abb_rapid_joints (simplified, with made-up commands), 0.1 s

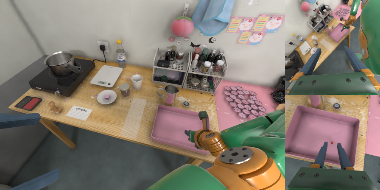R joints 29 96 -95 135 -4 -59 -55, 238 -369 62, 43 -34 -83, -61 -79 1, 33. L joints 95 54 -29 129 -55 88 1, 250 53 440, 23 -71 -67, -97 -9 -24, 80. Torso joints 803. Camera 120 -40 621, 58 -33 -74, -50 -87 0
T_ROB_R: MoveAbsJ [29.1,95.5,-95.4,134.6,-4.4,-59.0,-54.6], v10, fine, tool0;
T_ROB_R: g_MoveTo 33.0;
T_ROB_L: MoveAbsJ [95.4,53.8,-29.3,128.6,-55.1,87.7,0.9], v10, fine, tool0;
T_ROB_L: g_MoveTo 80.0;
Set_torso [803.1];

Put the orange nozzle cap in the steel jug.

T_ROB_R: MoveAbsJ [29.0,93.8,-95.2,132.1,-4.2,-58.2,-54.5], v100, fine, tool0;
T_ROB_R: g_MoveTo 29.0;
T_ROB_L: MoveAbsJ [95.4,53.8,-29.3,128.5,-55.2,87.7,0.9], v10, fine, tool0;
